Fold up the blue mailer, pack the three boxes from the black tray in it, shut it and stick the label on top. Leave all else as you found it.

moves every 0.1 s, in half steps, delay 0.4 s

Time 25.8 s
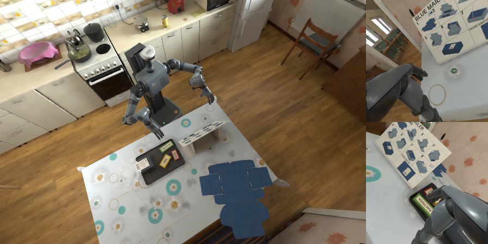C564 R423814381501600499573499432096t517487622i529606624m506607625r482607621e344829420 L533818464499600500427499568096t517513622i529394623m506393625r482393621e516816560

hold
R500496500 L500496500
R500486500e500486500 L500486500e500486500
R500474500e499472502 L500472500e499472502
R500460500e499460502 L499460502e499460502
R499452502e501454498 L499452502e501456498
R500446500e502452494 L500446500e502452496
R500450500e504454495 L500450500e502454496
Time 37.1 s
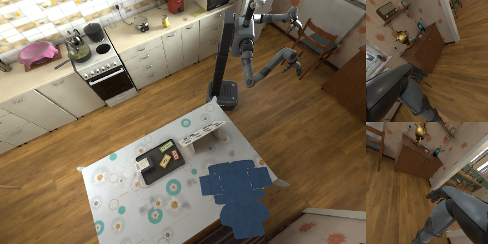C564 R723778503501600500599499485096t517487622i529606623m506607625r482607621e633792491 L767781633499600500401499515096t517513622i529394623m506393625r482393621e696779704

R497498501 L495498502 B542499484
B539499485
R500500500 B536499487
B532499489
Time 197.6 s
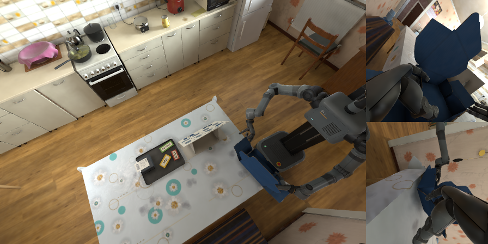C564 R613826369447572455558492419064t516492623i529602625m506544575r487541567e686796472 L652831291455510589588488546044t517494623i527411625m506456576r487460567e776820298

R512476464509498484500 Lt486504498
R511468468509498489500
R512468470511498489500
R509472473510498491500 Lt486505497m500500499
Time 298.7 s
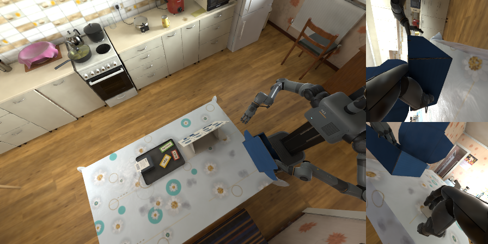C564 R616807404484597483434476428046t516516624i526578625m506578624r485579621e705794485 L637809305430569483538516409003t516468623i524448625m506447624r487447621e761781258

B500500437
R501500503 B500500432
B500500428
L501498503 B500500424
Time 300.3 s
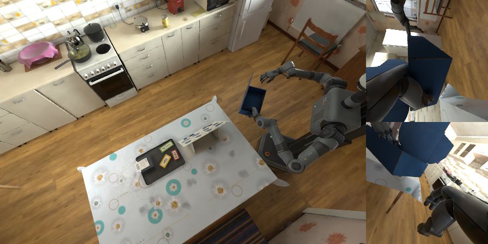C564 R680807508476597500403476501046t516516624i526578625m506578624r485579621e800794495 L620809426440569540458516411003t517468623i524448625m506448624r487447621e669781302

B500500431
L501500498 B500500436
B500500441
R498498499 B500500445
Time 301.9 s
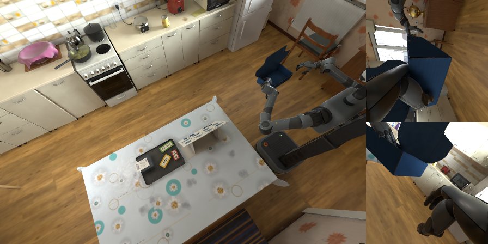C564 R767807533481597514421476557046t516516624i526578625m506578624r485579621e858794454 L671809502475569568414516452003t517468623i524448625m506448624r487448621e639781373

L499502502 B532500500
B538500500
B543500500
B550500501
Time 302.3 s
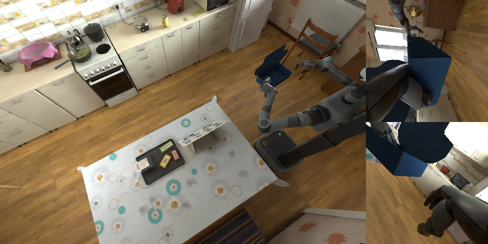C564 R765807537481597514421476557046t516516624i526578625m506578624r485579621e855794459 L669809505475569568414516452003t517468623i524448625m506448624r487448621e637781377

B554500501
B558500501
B561500500
B565500500
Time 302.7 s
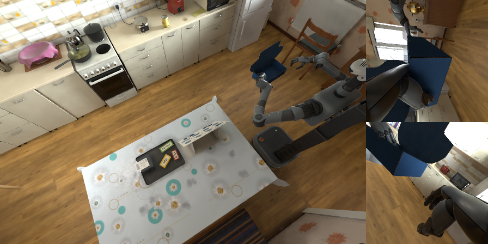C564 R757807551481597514421476557046t516516624i526578625m506578624r485579621e847794473 L661809519475569568414516452003t517468623i524448625m506448624r487448621e629781391

B568500500
B570500501
B572500501
B573500501
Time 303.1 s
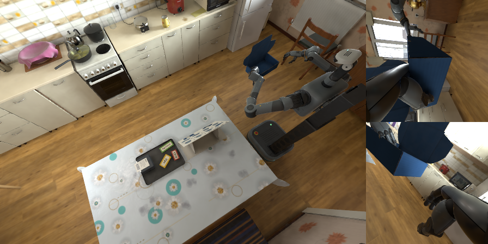C564 R744807573481597514421476557046t516516624i526578625m506578624r485579621e835794495 L648809541474569568414516452003t517468623i524448625m506448624r487448621e617781412

B573500501
B572500501
Lt504469486i499516492m500507496 B572500500
B571500500
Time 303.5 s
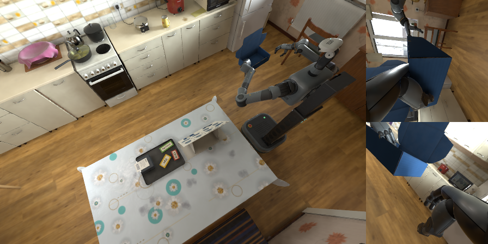C564 R729807600481597514421476557046t516516624i526578625m506578624r485579621e820794521 L634809568474569568414516451003t517468623i524448625m506448624r487448621e602781438

B567500500
B566500501
B563500501
B559500501
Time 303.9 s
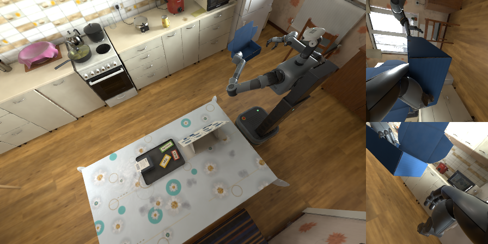C564 R713807628481597514421476556046t516516624i526578625m506578624r485579621e804794549 L618809595474569568414516451003t517468623i524448625m506447624r487448621e586781466

B554500500
B549500500
R502498496500500500500 B544500500
B539500500
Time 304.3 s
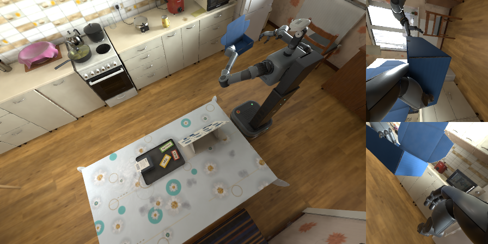C564 R699807652481597514421476556046t516516624i526578625m506578624r485579621e790794574 L604809620474569568414516451003t517467623i524447625m506447624r487448621e572781491

B533500500
B526500500
B520500500
B514500500
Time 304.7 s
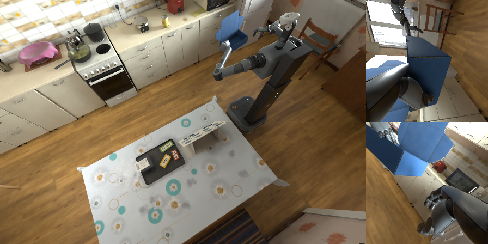C564 R688807672481597514421476556046t516516624i526578625m506578624r485579621e780794593 L593810639474569568414516451003t517467623i524447625m506447624r487448621e562781509

B507500500
B503500502
B505500505
B510500511
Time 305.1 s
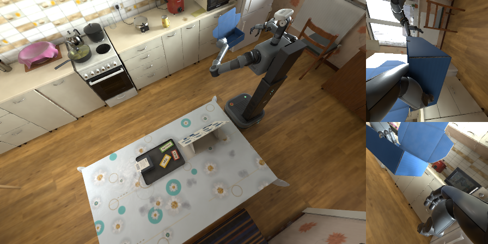C564 R682807682481597514421477556046t516516624i526578625m506578624r485579621e774794604 L587810650474569568414516451003t517467623i524447625m506447624r487448621e556781520

B516500517
B521501523
R497502503 L496502500 B526501528
B532501532
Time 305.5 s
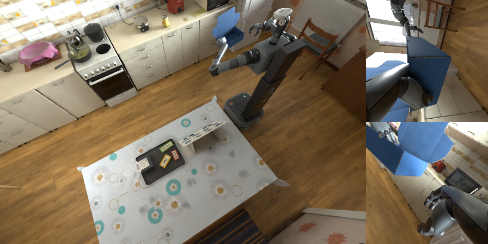C564 R681807684481597514421476556046t516516624i526578625m506578624r485579621e772794607 L585809651474569568414516451003t517467623i524447625m506447624r487448621e555781522

B537501536
B540502541
R497500501 B544502546
B550502549
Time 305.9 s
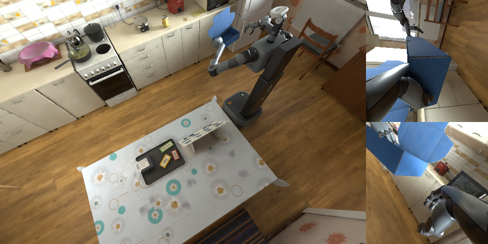C564 R666807691480597513417476551046t516516624i526578625m506578624r485579621e762794620 L573809652469569566418516445003t517467623i524447625m506447624r487448621e551781521

R496500498 B554503552
B558503558
B560504561
B563504562
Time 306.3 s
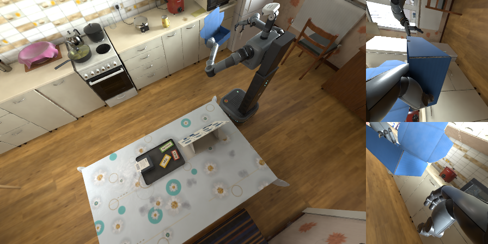C564 R637807703478597510411476540046t516516624i526578625m506578624r485579621e742794644 L550809652461569561425516435003t517467623i524447625m506447624r487448621e544781519

L500498496 B566504566
B568504567
R498500499 B571505571
B572505573
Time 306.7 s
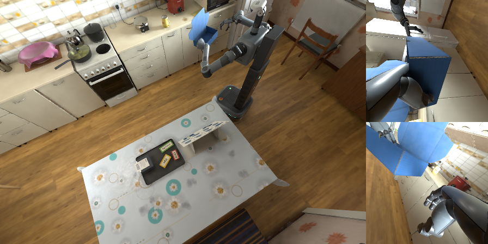C564 R595807714477597506406476524046t516516624i526578625m506578624r485579621e708794673 L517810649452569554437516424003t517467623i524447625m506447624r487447621e535781517

B573505573
L501498498502498501500 B574506573
B574506574
B574506572
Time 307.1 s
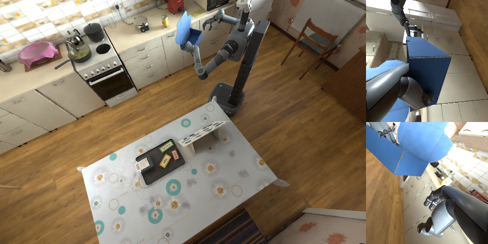C564 R550807716476597502403476507046t516516624i526578625m506578624r485579621e661794700 L485809639443569544452516414003t517467623i524447625m506447624r487448621e524781511

B574505571
B572505571
B572505571
B570506571
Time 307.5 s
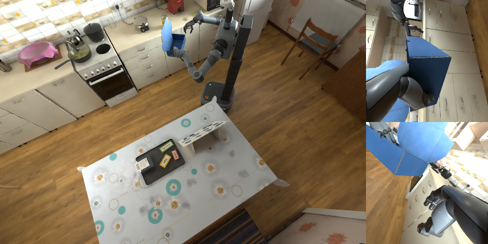C564 R485807706477597496405476482046t516516624i526578625m506578624r485579621e605794718 L443809614433569528477516404003t517467623i524447625m506447624r487448621e515782502

B569505569
B567505565
B564505562
B561505561
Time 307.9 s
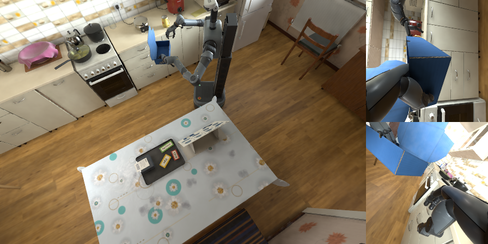C564 R433807685478597491411476461046t516516624i526578625m506578624r485579621e547794722 L412809586428569512498516401003t517467623i524447625m506447624r487448621e507782493

B558504556
R503498499 B555503550
B551503547
B547503544
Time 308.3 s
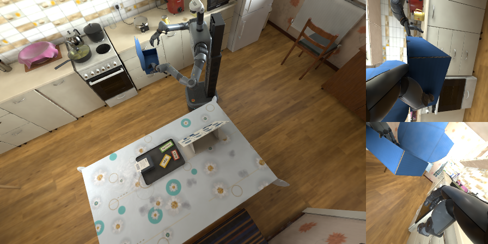C564 R390808654481597486421477444046t516516624i526578625m506578624r485579621e494794715 L390810553427569497519516403003t517467623i524447625m506447624r487448621e503782482

B542502540
R502498501 B538502533
B533501528
R503498503 L501498503 B528501524
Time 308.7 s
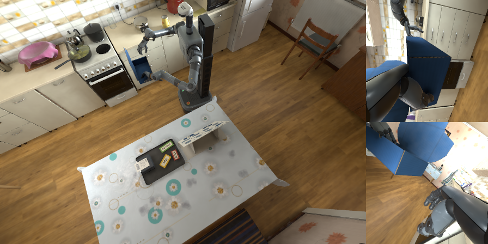C564 R363807627483597484430477432046t516516624i526578625m506578624r485579621e452794701 L378810527429569486533516407003t517467623i524447625m506447624r487448621e500782472

Le498506504 B523501518
B518501514
R501498503 L501498503 B512501508
Lt503470487i499517493r500506497 B507500504
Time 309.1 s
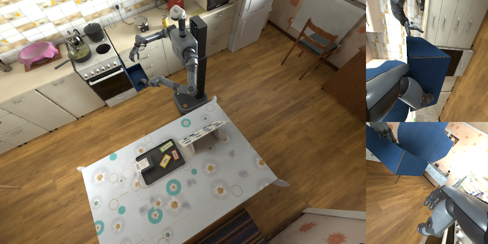C564 R343807598485597482441477423046t516516624i526578625m506578624r485579621e424794686 L372810501431569476546516413003t517467623i524447625m506447624r487448621e500782466

hold
B504500502
B509500503
B516500502
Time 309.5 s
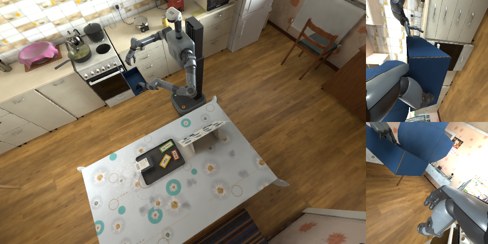C564 R335807586486597481444477420046t516516624i526578625m506578624r485579621e413794679 L369810491433569473550516415003t517467623i524447625m506447624r487448621e499782463

B523500500
B529500498
B534500497
B539500497
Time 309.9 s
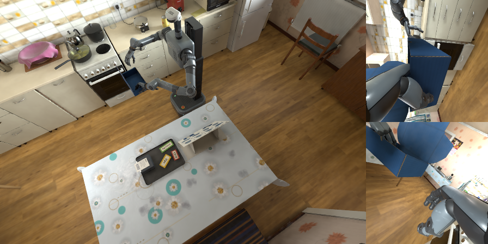C564 R334807585486597480445476420046t516516624i526578625m506578624r485579621e410794677 L368809490432568472551516415003t517467623i524447625m506447624r487448620e498783461

B545500498
B550500499
B554500499
B558499499
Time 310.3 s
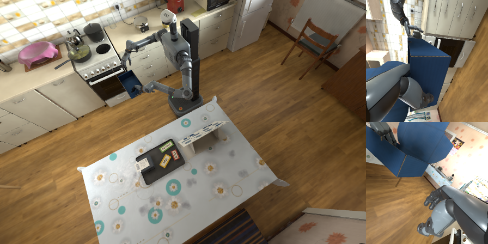C564 R323807577487597480446476419046t516516624i526578625m506578624r485579621e399794670 L359809482433568472552516416003t517467623i524447625m506447624r487448620e489783456

B561499500
B565499501
B568499503
B570499504
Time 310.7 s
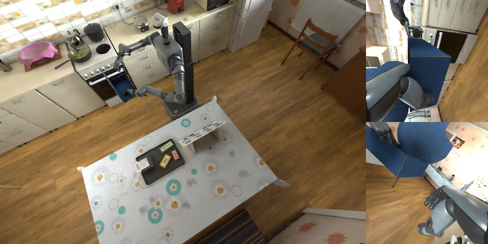C564 R305807565487597480446476419046t516516624i526578625m506578624r485579621e380794659 L341809470433569471553516416003t517467623i524447625m506447624r487448620e472783445

B571500505
B573500506
B574500505
B574500504
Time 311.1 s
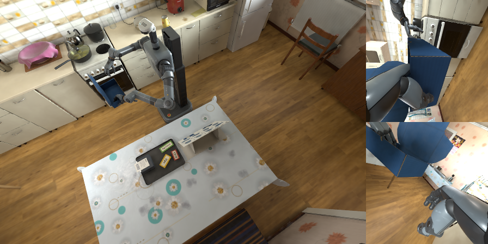C564 R281807550487597480447476419046t516516624i526578625m506578624r485579621e356794644 L318809455433569471553516417003t517467623i524447625m506447624r487448620e448783430

B573500505
B573500505
B571500505
B568500505
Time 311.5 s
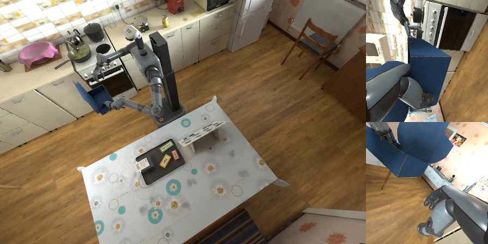C564 R255807531487597480448476418046t516516624i526578625m506578624r485579621e328794626 L292809437434568470554516417003t517467623i524447625m506447624r487448620e423782413

B566500505
B563500504
B559500504
B556500504
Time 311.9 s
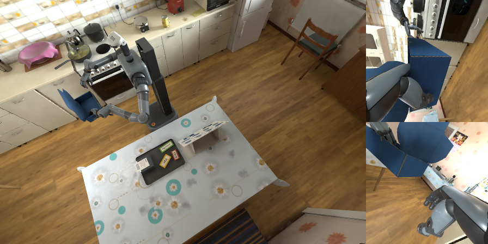C564 R231807514487597480449476417046t516516624i526578625m506578624r485579621e300794608 L270809421434569469555516418003t517467623i524447625m506447624r487448620e398782397

B552500504
B547500503
B541500503
B536500503
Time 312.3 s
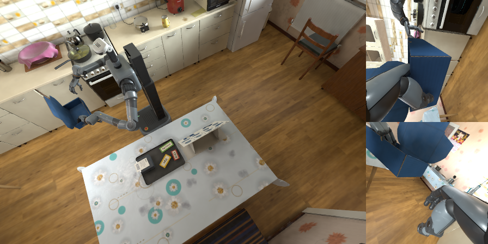C564 R205807495488597480450476417046t516516624i526578625m506578624r485579621e276794592 L245810402434569468556516419003t517467623i524447625m506447624r487448620e377782382

R504498502 B531500502
B525500501
B519500501
B513500501
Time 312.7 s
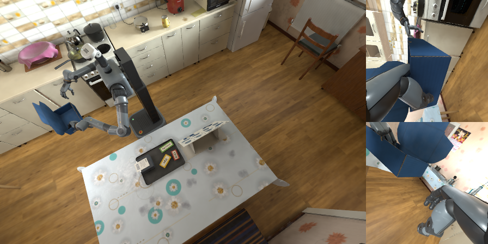C564 R188807481488597480451477416046t516516624i526578625m506578624r485579621e258794579 L229810389435569468557516419003t517467623i524447625m506447624r487448620e361782370

B506500500
hold
hold
hold
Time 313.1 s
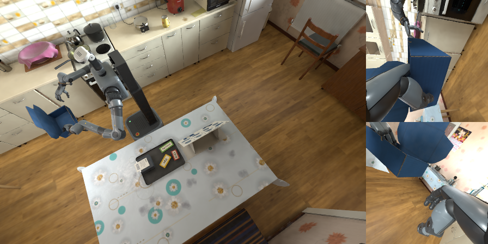C564 R179808474488597480451477416046t516516624i526578625m506578624r485579621e248794572 L220810382435569467557516420003t517467623i524447625m506447624r487448620e352782364

hold
hold
B504500503
B513500510
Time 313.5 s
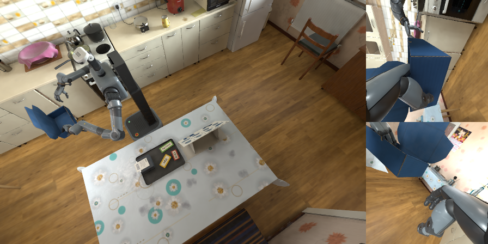C564 R178807474488597480451476416046t516516624i526578625m506578624r485579621e247794572 L219809381435569467557516419003t517467623i524447625m506447624r487448620e351782363

B525500521
L496504494 B537501532
R495504491 B546502540
B555502546
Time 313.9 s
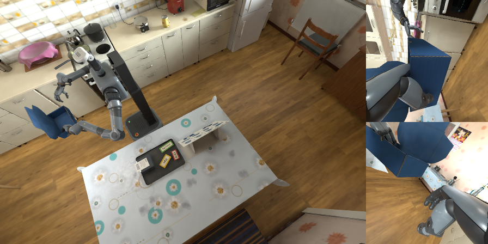C564 R177807473488597480451476416046t516516624i526578625m506578624r485579621e247794571 L219809381435568467557516420003t517467623i524447625m506447624r487448620e350783363

B561503549
L501500498 B564503552
B564503553
L503500499 B562503550
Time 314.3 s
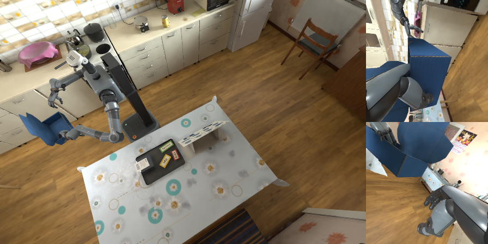C564 R169807456489597479457476413046t516516624i526578625m506578624r485579621e228794555 L217809367437568463563516424003t517467623i524447625m506447624r487448620e349782356

B556503546
B549502539
B540501530
L500496504 B529501522
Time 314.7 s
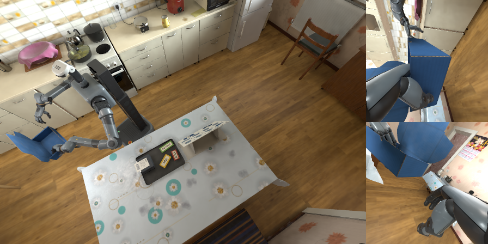C564 R153807410493597477473476407046t516516624i526578625m506578624r485579621e197794522 L216809330445569453575516436003t517467623i524447625m506447624r487448620e348782344

B517501514
R501496507 L501496507 B506500506
B500500507
B499500518
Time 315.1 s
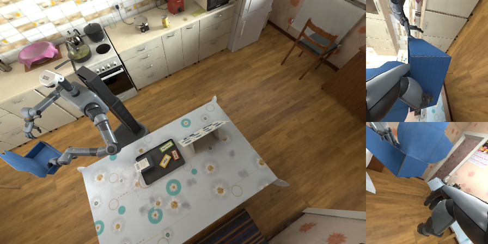C564 R147808375496597477485477404046t516516624i526578625m506578624r485579621e176794492 L219810304451569446582516445003t517467623i524447625m506447624r487448620e348782335

R503500499 B500500533
L502502494 B500500545
R502500494 B500500554
L504498500 B500500561
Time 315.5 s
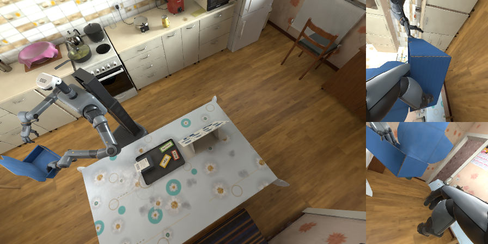C564 R146807368497597477487477404046t516516624i526578625m506578624r485579621e173794485 L220810299453569445584516448003t517467623i524447625m506447624r487448620e349782333

B500500567
B500500572
R501500498 B500500577
B500500579
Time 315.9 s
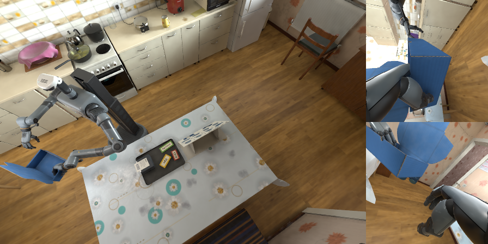C564 R156807352500597476499476403046t516516624i526578625m506578624r485579621e168794472 L237810292460569439590516458003t517467623i524447625m506447624r487448620e361782342

L502498501 B500500580
B500500579
B500500575
B500501570
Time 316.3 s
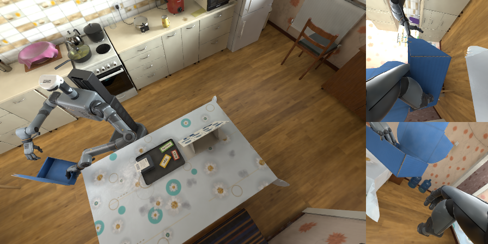C564 R173807331504597477517476404046t516516624i526578625m506578624r485579621e163794447 L265809287471569433596516475003t517467623i524447625m506447624r487448620e379782361

B500501564
Li499518492m500507497 B500501556
R499500502 B499501547
B499501537
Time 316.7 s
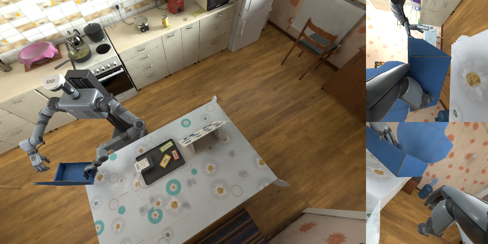C564 R205807307510597479541476412046t516516624i526578625m506578624r485579621e163794420 L304809289490569428599516501003t517467623i524447625m506447624r487448620e394782387

L497498501 B500501527
R497498501 L496500498 B500501515
R496500500 L494500498
hold
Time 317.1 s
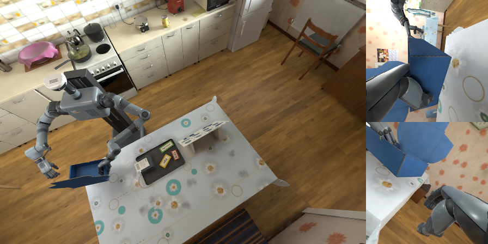C564 R226807297513597480555476420046t516516624i526578625m506578624r485579621e168794400 L327809294501569427597516517003t517467623i524447625m506447624r487448620e401782407

hold
hold
hold
L506514496501502498500 B500500500
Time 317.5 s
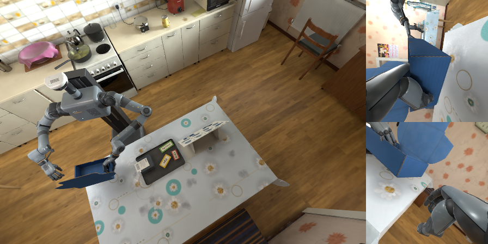C564 R236807293514597481560477424046t516516624i526578625m506578624r485579621e170794394 L337810298506569428596516524003t517467623i524447625m506447624r487448620e402782414

L512530492502504494500
L521556485503508488500
L527576481504510484500
L526590485505508487500
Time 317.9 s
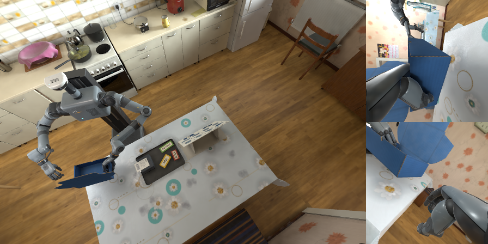C564 R236807294514597481560476424046t516516624i526578625m506578624r485579621e170794395 L336809298506569427596516523003t517467623i524447625m506447624r487448620e402783414

L517586490504506491500
L509572495
L503554499
L499538502
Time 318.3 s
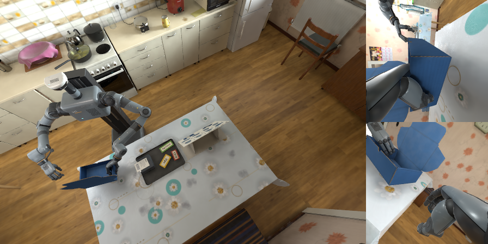C564 R235807294514597481560476424046t516516624i526578625m506578624r485579621e170794395 L340821295508570429598507518003t517467623i524447625m506447624r487447620e402781411

L499526502t502477492i499514494m500506497r500504498
L499514502500500500500t501492498i500505498m500502499r500501499
L500508500t500501500i500499500m500499500r500499500
L500504500i500499500
